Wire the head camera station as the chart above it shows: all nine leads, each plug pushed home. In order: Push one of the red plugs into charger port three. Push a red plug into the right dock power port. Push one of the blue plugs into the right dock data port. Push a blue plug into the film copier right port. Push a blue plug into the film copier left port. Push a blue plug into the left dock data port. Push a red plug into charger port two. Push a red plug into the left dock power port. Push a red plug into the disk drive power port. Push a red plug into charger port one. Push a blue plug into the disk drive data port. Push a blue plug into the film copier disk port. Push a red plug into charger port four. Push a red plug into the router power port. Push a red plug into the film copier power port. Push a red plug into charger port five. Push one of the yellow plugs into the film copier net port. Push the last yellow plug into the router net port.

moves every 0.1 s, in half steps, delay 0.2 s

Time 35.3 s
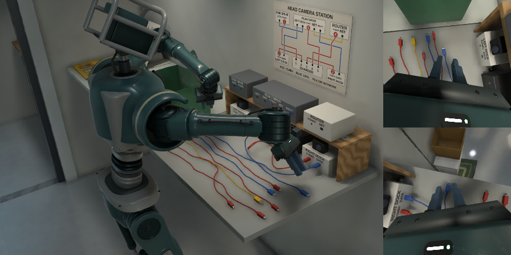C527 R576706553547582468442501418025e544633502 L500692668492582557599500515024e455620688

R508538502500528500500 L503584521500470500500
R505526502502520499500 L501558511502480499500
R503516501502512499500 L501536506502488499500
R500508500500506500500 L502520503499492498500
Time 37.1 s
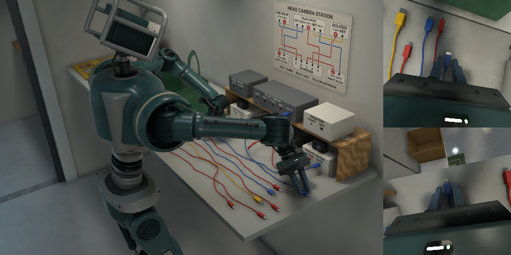C527 R579727553530582452415501447025e546644516 L497727680469582549585500553024e460641686

hold
hold
hold
hold
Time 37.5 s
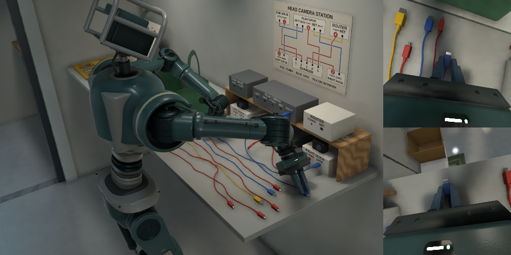C527 R580727553531582452415501447016e546644516 L497727681469582549585500553019e460641686

hold
R491474500 L498492497
R480444502500498500500 L496482493
R471416502500490500500 L495472491500510500500
R465400503500480500500 L494466490500522500500
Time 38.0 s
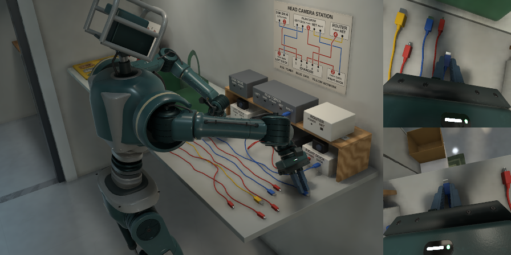C527 R579725553531582452415501447015e546643515 L497727680469582549585500553015e459641686

R459396513500474500500 L496464489500530500500
R454400528498468501500 L496464489500534500500
R448418550498466501500 L496464489500534500500e488464507
R440436570498466501500 L498464488500536500500
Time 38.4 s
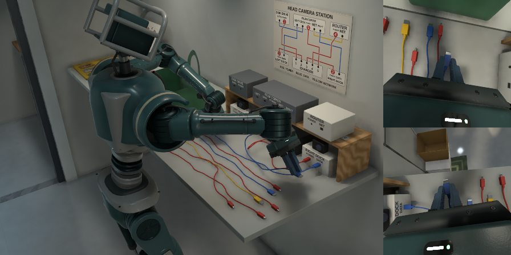C527 R571704554538582458423502436015e545632508 L496719678477582553592500540015e457635688

R439454584498466501500 L497466490501536502500
R438468594500466500500 L495466491499536503500
R440476597500466500500e499470585 L497464490498534501500
R438476598500466500500e491458592 L497462490500536500500
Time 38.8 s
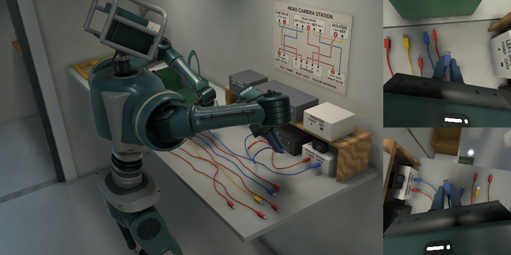C527 R558689569547582468443501418015e546625515 L495711675492581558599500513015e454628690

R439476596500466500500e485464588 L495464491500536500500
R438476598501466502500 L494462494500536500500
R438476598503466501500 L494464501500536500500
R439476596502466499500 L494470510500534500500e443488520
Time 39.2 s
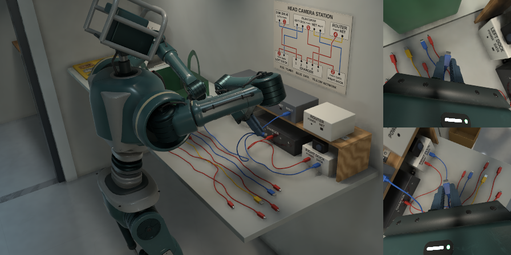C527 R545683590555582481467500406015e544618535 L494703673508582557599501485015e447621692

R440476597500464500500 L496482523500534500500e427508529
R441476599500464500500 L501494531500536500500e423526527
R450482603500466500500 L509506532500536500500e428532522
R466488608501466502500 L515514531500536500500e438526516
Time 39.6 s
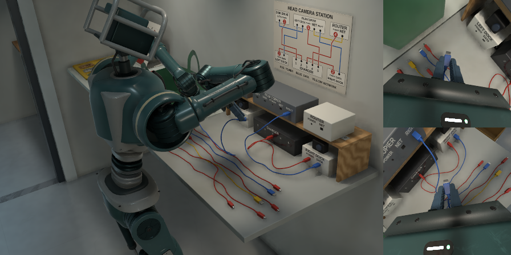C527 R532679610557582495489501401015e539615553 L493697675522582553592501462015e434619697

R498498608503466501500 L522518527500536500500e449528512
R531510609502464499500 L524520523500536500500e455528509
R558522600500464500500 L525522520500536500500e466518505
R571524586502466499500 L526520518500536500500e474514503
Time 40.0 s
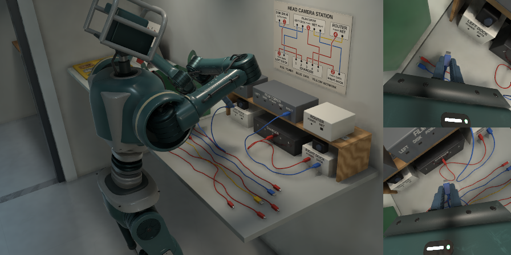C527 R524675636556582511519501402015e531615567 L496699682537582544576501435015e421626701

R566522569502472499500 L523516512500530500500e479518503
R550520550502478499500 L517514509500522500500
R534512532502486499500 L510508506499514498500
R521506518500492500500 L505504502499508498500
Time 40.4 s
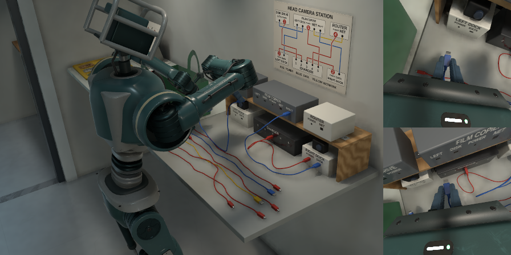C527 R535679654552582523540500409015e530621572 L501703686546582534558501419015e415630702

R511502508500496500500 L503502501500504500500
R505502502
hold
R503500501
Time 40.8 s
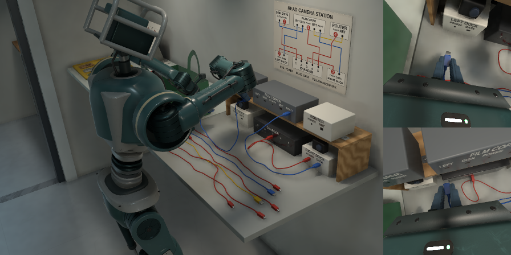C527 R541681661550582529549500413015e529624573 L503705687550582529550501413015e414631702

hold
hold
R515500498501498502500
R529498498500498504500
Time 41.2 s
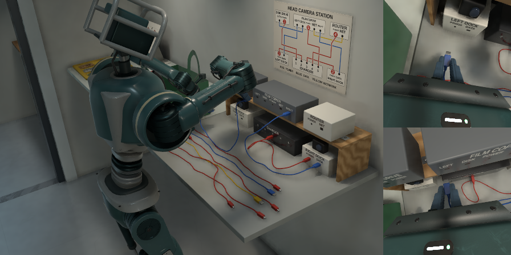C527 R542681661550582529549500413015e529624573 L503705687549582529550501413015e414631702

R529498502
R521500509
R515500510
R513500507
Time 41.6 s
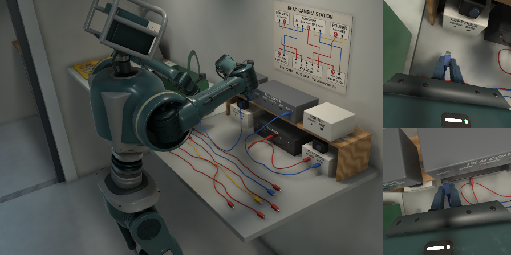C527 R547681661548583529550501413015e530625571 L503705687549582529550501413015e414631702

R513500507
R513500507
R517500509
R520500512
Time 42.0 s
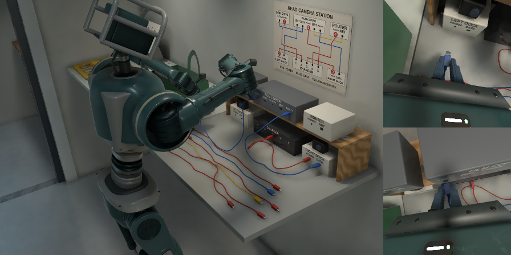C527 R549681663548583529550501413015e530626573 L503705687550582529550501413015e414631702

R523500512
R527500515
hold
hold
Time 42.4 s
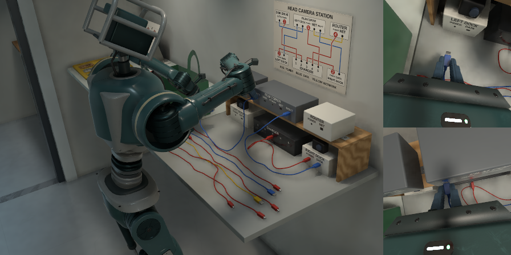C527 R550681663547584528550501413015e529626574 L503705687550582529550501413015e414631702

hold
hold
hold
R512500505
R503500501
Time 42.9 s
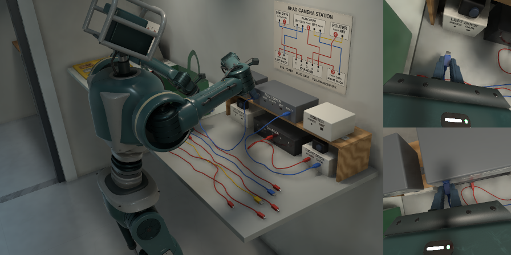C527 R551681664547584527550501413015e528626574 L503705687550582529550501413015e414631702

R500500500
R497500499
hold
hold
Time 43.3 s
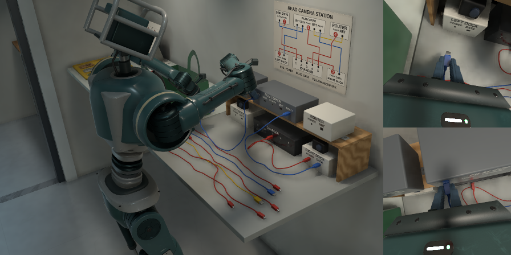C527 R551681664548583529550501413015e529626573 L503705687549582529550501413015e414631702

R496500497500500500510
hold
R499498498
hold
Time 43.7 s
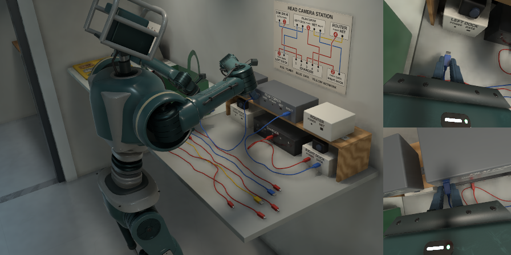C527 R551681664548582529550501413018e529626573 L503705687549582529550501413015e414631702

R497496499
R482482487
R460468469500502500500
R436468446500512500500
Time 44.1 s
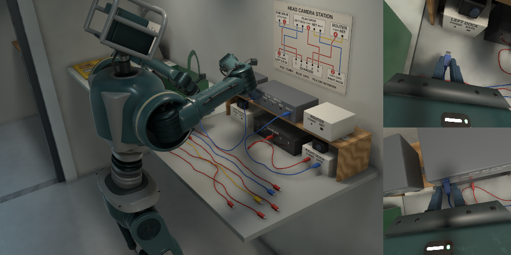C527 R549680663548583529550501413025e529625573 L503705687549582529550501413015e414631702

R418476427498526501500
R415490412498536501500
R422502401500542500495
R448512389500544500500
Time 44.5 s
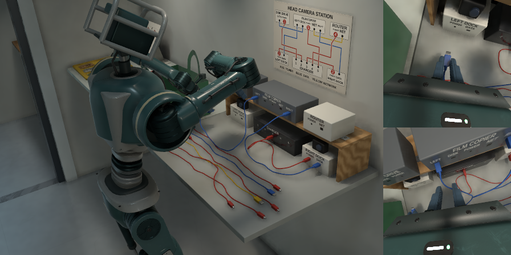C527 R534674650551583523538501408025e531618568 L503705687550582529550501413015e414631702

R475516381498544501500
R508522379498544501500
R533526383498544501500 L505502497
R547528383498546501500 L524512485
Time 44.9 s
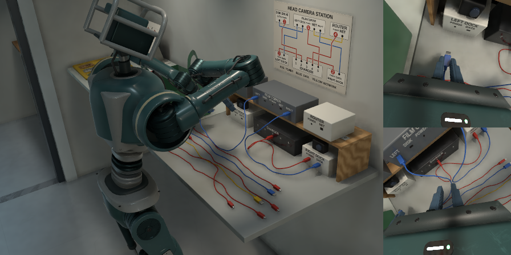C527 R525677625556583506507502400020e534614562 L503705687550582529550501413015e414631702

R552528384498544501500 L545526470
R555528385498544501500 L572542465
R555528385497544499500 L592552467
R553528389497544499500 L584546486
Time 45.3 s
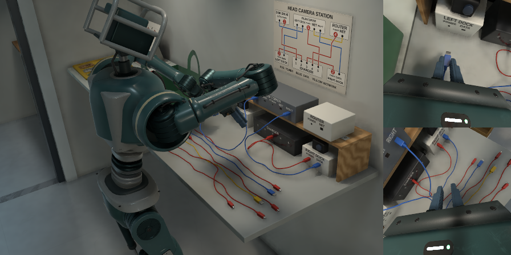C527 R535683600554583487474502403020e541617547 L510709683549582529550501413015e421632701

R553532389498544501500 L563536506
R549550402498542501500 L539520513500502500500
R544568418500540500500 L522510511
R533570448499534498500e504532475 L509506509
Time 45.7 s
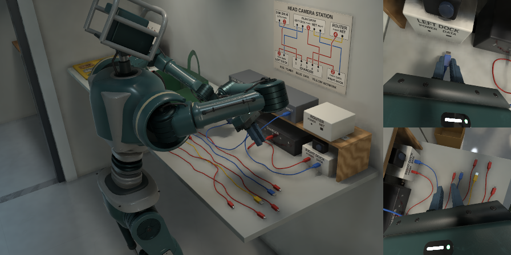C527 R546689578548583471447501415020e546621527 L526718680549582529550501414015e441637696

R521558477499524498500 L503504505
R509532495500512500500
L500500500
R500500500500500500500
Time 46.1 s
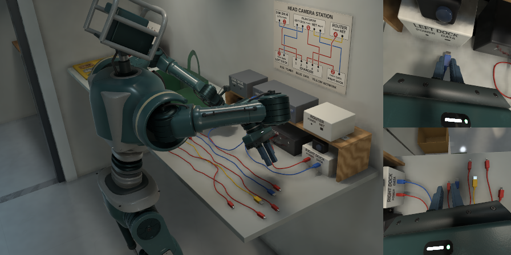C527 R553703565539583460427501432020e546628520 L529720682549582529550501413015e443638696

hold
L502500503
L508498514499500498500
L515496524
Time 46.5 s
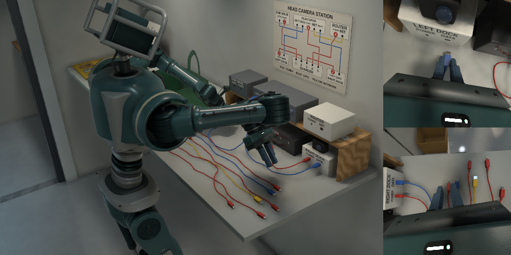C527 R554704565538583459426501433020e547629520 L529720682549582529550501413015e443638696

L520496523
L518498515
L516500507
L513500507
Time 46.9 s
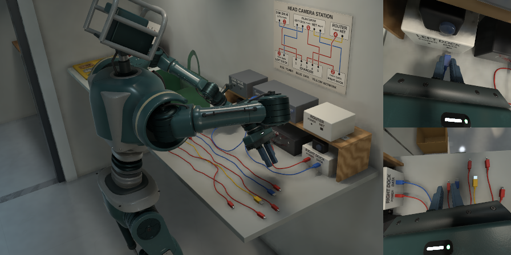C527 R554704565538583459426501433020e547629520 L532719686550582528550500413015e444638695

L511500508
L512498509
L515498510
L518498513
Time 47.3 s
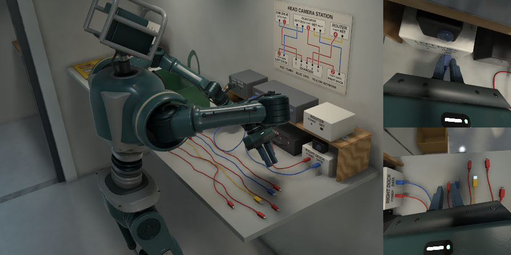C527 R553704565539583459426501433020e547629520 L535719687549582528549500413015e445638694

L521498513
L525498516
hold
hold
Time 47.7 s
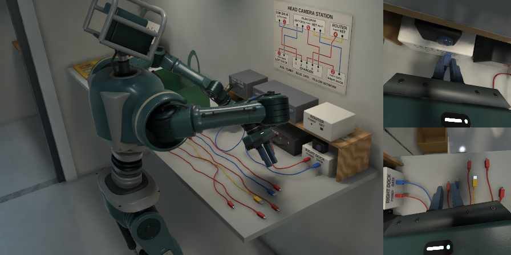C527 R553704565539583459426501433020e547629520 L536719688548583528550500413015e447638694

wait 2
L511498508
L504498503
L500498500
L499498498
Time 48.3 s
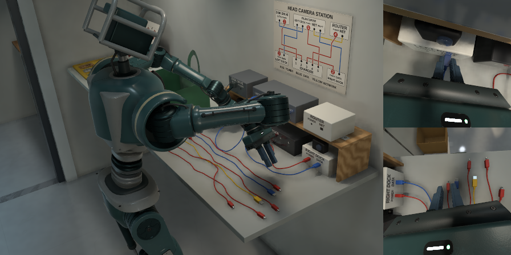C527 R553704565539583459426501433020e547629520 L536719688548583528549500413015e447638694

L499498498
hold
hold
L499498498500500500510
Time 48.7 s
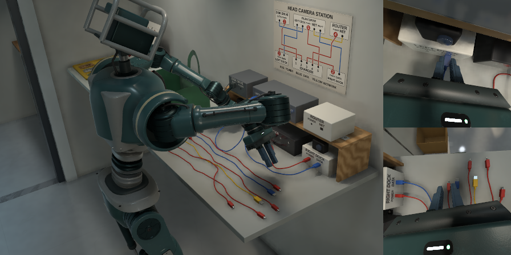C527 R554704565538583459426501433020e547629520 L536719688550582528550500413015e446638694

hold
hold
L498500501
R499500498 L492492498
R499500494 L480478488e484478509
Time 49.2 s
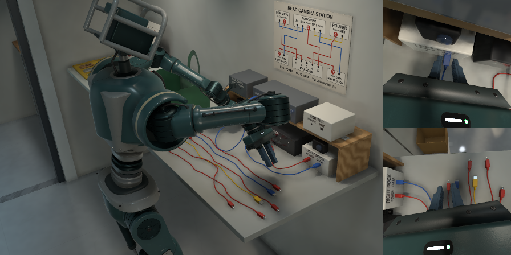C527 R554704565539583459426501433020e547629520 L536719688550582528549500413025e446638694

R499504489 L462462480500492500500
R500508488500502500500 L444452474500478500500
R501512490500506500500 L438446470498466501500
R503516494500506500500 L433448471498456501500
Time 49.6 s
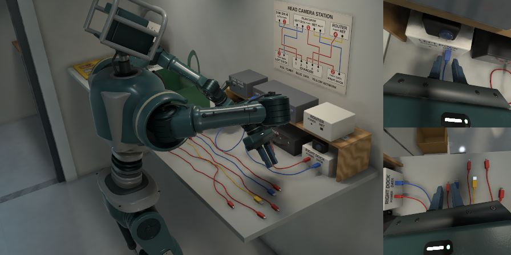C527 R553704564538583459426501433020e546629519 L531714685549582530551500414025e443635696

R505518497500506500500 L430448473500452500495
R506518499500506500500 L425450473501450502500
R504518500500506500500 L422454479501450502500
R502518499500506500500 L419458490500450500500
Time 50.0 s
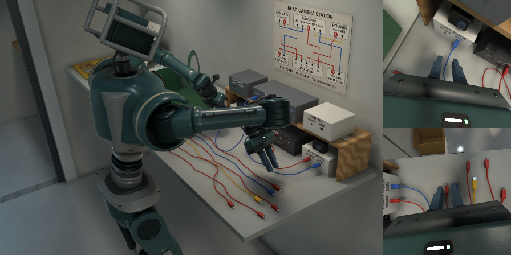C527 R554708562536583457423501436020e547631519 L516702679539582542575499433023e438630697

R504518500500506500500 L415466508498450501500e477482504
R505518502500506500500 L412478526499450503500
R503516501500506500500 L417494539501450502500
R504516503500506500500 L422510550501450502500
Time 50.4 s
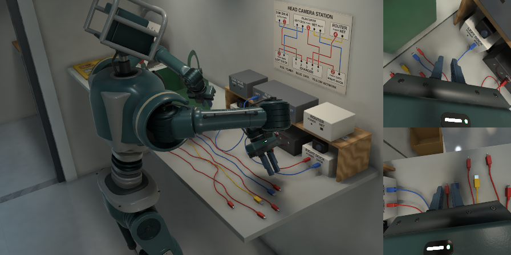C527 R555712562534583456420501440020e547634520 L498693677520582553594499466020e435626698

R504518503500506500500 L437534551499450503500
R504518503500506500500 L456560545500450500500
R505518502500506500500 L476578534500450500500
R505518502500506500500 L492586523501452502500
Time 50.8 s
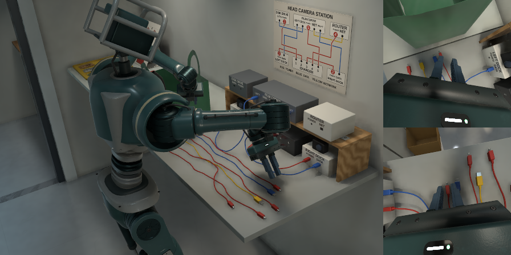C527 R556715563532583454417501444020e547636521 L482695688499582557600500502020e426628700

R504516503500506500500 L502580512501458502500
R503512501 L504564507500466500500
R501508502500502500500 L505542504499476498500
R501504502 L504526503499486498500
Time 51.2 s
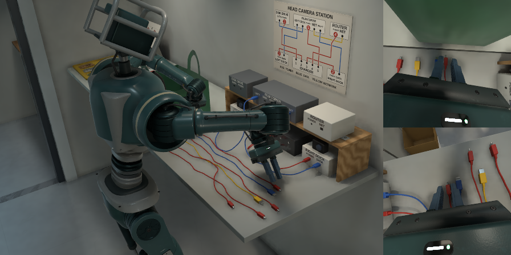C527 R557719563530583452415500447020e547639523 L479711693480582554594500535020e432638699

R501502502502502499500 L503514501500494500500
R500502500 L500506500500498500500
L500502500
hold
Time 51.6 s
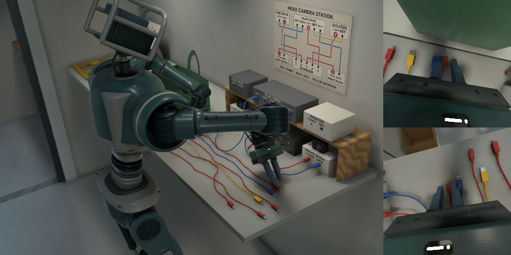C527 R557721563529583452414500449020e547639524 L480720694472582550587500549020e436642698

hold
R497516499497500499500 L500520500
R497530499497502499500 L498536501503500501500
R498530501 L498534501
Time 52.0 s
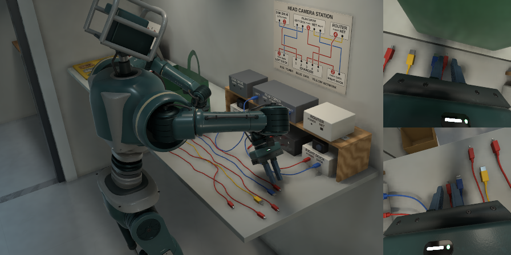C527 R557721563529583452414501449020e547640524 L480721694472582549587500550020e436642698

R500520500 L502522499e511502496
L500510500e503500498
R500504500
hold
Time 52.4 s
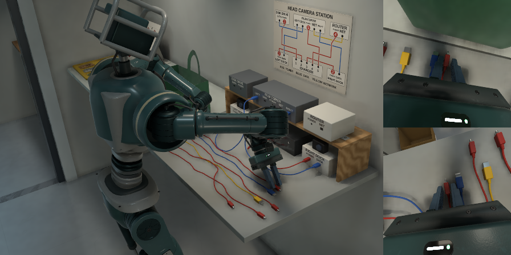C527 R557727563529582451413501450020e547643526 L480727694471581550587500550020e438644697

R500500500500500500480 L500500500500500500480
hold
hold
hold
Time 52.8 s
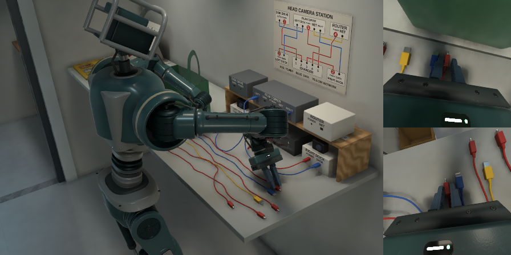C527 R557727563529582451413501450012e547643526 L480727694471581550587500550015e438645697

hold
hold
R491472500 L499484494
R480442502500498500500 L495468487500502500500
R470414503500488500500 L490452483500512500500
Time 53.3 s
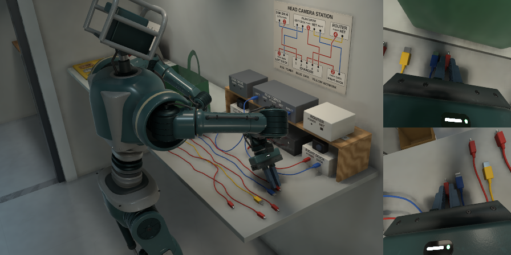C527 R556726563529582451413501450011e547643526 L480727694471581550587500550011e438645697

R464398506498476501500 L491442480500526500500
R461394520498466501500 L493436479500536500500
R455404539498460501500 L495436478498540501500
R453424567500458500500e489432559 L502436478498542501500
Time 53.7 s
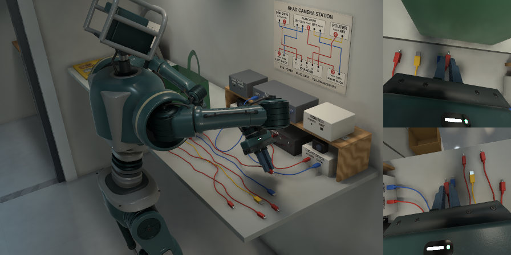C527 R550706565535582456421501439011e547633522 L478715690479582554593499537011e434640699

R452450591500458500500e484438587 L513440479501542502500e486464503
R454470606498456501500e481468598 L534450483501542502500e501466497
R455486612500456500500e478490597 L554464486500542500500
R455494612500458500500 L564486492500542500500
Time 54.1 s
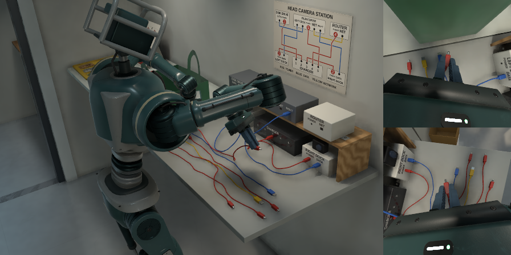C527 R539691581548582469445501417011e545620533 L480702685497582558600500505011e428632700

R456494614501458502500 L569502501500542500500
R459496616501456502500 L570514507500542500500
R470504615502456499500 L565524510499542498500
R490524613503456501500 L562532513499544498500
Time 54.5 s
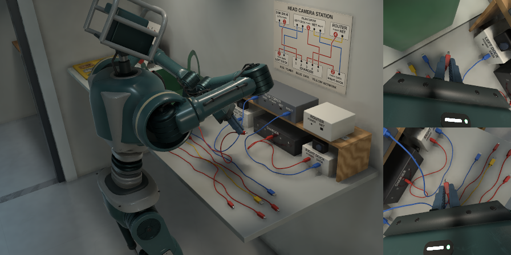C527 R529690606555582485475500403011e539619554 L494699684515582556596501473011e432629699

R514544607503458501500 L558538518500544500500
R541562590502458499500e498550517 L554540518500544500500
R557574574501456502500e506556503 L550544520500542500500
R565580564501456502500e507546496 L548546521499542498500
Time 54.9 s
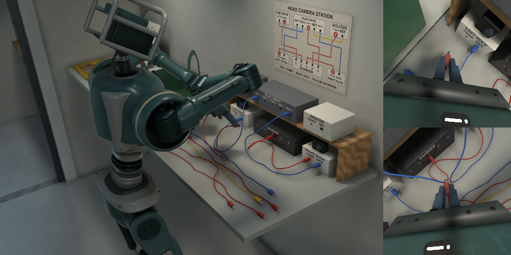C527 R529696631557582504508500400011e533623567 L508706687532582548582501443011e433631699

R568578561502458499500e505548497 L546546520497542499500
R557566549502464499500e503544498 L537538518500534500500e501506502
R543550536502474499500 L527528512500526500500e511506499
R528532521502484499500 L516518507500516500500
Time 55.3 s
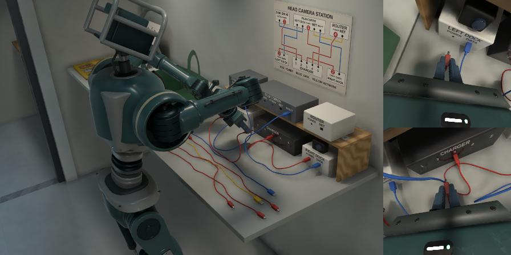C527 R542713645553582522539500408011e534634568 L519716691546582535560501420011e433634699

R517520511500490500500 L510510506500510500500
R509512504500494500500 L505508502
R505506502
L500500500
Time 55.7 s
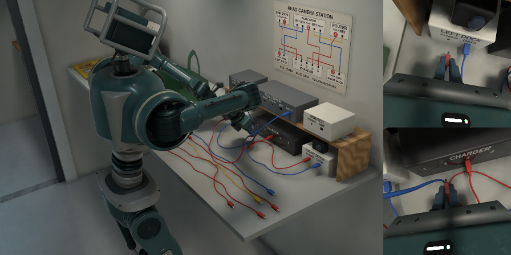C527 R547719650550582528549500413011e533639569 L522719693549582530551501414011e435635699

R502500499
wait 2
R517498497501500502500 L508498514499502498500
R531496499 L516498528
R530498504 L518498524499502498500
